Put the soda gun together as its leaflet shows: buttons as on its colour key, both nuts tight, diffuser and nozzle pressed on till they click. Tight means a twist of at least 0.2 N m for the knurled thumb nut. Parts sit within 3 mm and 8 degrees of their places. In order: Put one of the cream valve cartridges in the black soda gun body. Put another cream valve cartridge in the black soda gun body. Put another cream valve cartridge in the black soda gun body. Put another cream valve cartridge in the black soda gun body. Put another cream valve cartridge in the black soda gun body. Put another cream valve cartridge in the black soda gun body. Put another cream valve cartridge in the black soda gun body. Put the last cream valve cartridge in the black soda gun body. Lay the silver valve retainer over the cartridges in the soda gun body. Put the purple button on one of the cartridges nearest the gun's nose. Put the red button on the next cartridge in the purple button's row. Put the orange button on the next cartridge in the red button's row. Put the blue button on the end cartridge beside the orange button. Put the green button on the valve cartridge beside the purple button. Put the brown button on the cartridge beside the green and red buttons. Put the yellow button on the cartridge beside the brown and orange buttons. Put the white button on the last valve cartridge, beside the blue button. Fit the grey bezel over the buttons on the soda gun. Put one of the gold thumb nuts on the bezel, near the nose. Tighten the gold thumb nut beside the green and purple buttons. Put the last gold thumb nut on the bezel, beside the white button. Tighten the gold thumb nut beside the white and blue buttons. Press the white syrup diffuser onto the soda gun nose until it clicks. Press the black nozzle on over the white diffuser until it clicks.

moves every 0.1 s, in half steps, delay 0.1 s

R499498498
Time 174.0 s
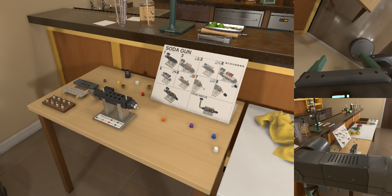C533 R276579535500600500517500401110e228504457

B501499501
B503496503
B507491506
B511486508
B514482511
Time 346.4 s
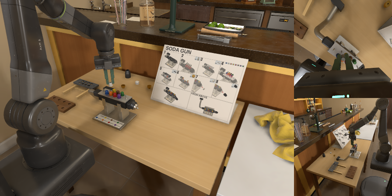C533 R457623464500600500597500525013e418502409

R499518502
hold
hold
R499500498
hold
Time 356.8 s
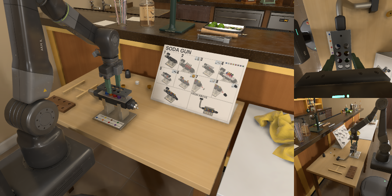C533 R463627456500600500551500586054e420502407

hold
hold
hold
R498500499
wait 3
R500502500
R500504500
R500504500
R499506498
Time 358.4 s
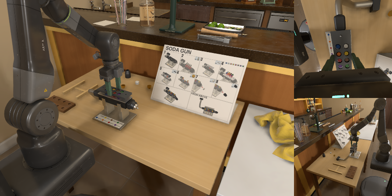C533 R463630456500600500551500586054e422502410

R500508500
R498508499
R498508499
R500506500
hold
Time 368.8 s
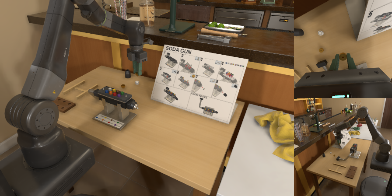C533 R486630501500600500569500428024e437519441

R451474417498464499500
R457472419498464499500
R466474422499464502500
R478474425499464502500
R490474426500464500500
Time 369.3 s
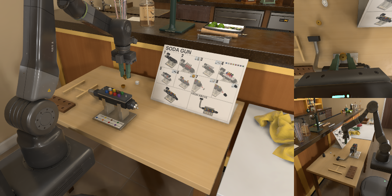C533 R473623479500600501590500456024e427507422

R498474429498464499500
R506474429498464499500
R515472427500466500500
R518480428500466500500
R518496437498464499500
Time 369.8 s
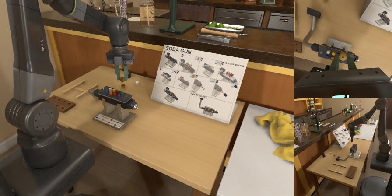C533 R473616460500600501599500489024e422501406

R514516452498464499500
R509538467500466500500
R505546481500474500500
R502538492498484499500
R499524498501492498500
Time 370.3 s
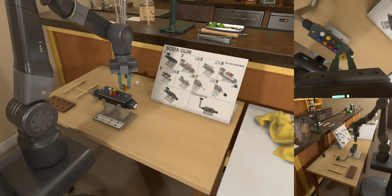C533 R477622448499600500598501520024e424501404

R498510499
R498500499500500500500
hold
hold
hold
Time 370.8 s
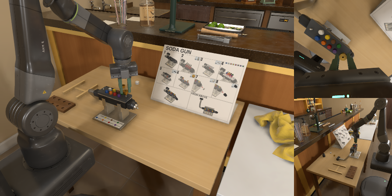C533 R477625448500600500597500524024e425502406

R500500500
R500502500
R500504500
R499506498
R499508498
R498508499
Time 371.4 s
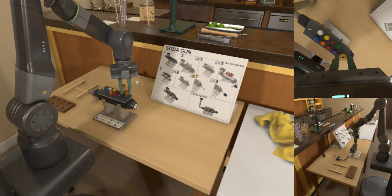C533 R477626448500600500597500524024e426502407

R498506499
R498504499
hold
R498502499
hold
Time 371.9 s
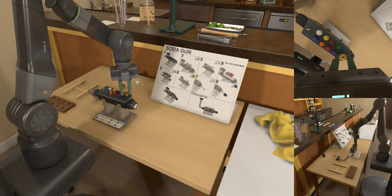C533 R477628448500600500597500524024e427503408

hold
R498502499500542500500
R498502499500584500500
R499500498500598500500
R499500498500600500500
R498500499500600500500
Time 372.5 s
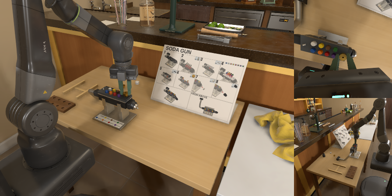C533 R477628448500600500597500475023e427503408

R498500499500598500500
R498500499500598500500
R498500499500600500500
R498500499500600500500
R498500499500598500500
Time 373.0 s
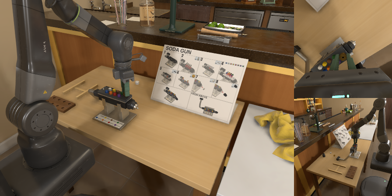C533 R477628448500600500536500407023e427503408

R498500499500598500500
R498500499500598500500
R498500499500600500500
R498500499500600500500
R498500499500598500500
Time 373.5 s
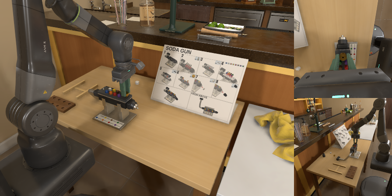C533 R477628448500600500445500416023e427503408

R498500499500598500500
R498500499500600500500
R498500499500600500500
R498500499500598500500
R498500499500592500500
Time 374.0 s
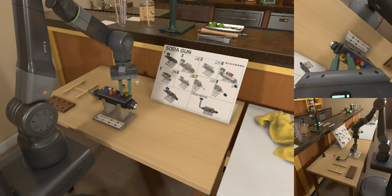C533 R477628448500600500400500495023e427503408

R498500499500558500500
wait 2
R498500499500500500500
hold
R498500499500500500510
R498500499500500500509
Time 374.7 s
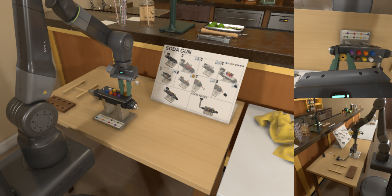C533 R477628448500600500408500538023e427503408

hold
hold
R500500500500492500500
R500500500500454500500
R500498500500414500500
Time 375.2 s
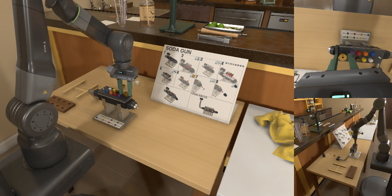C533 R477628448500600500405500532032e427503408

R500498500500396500500
R498498499500392500500
R499500498500392500500
R499500498502392501500
R500500500500392500500
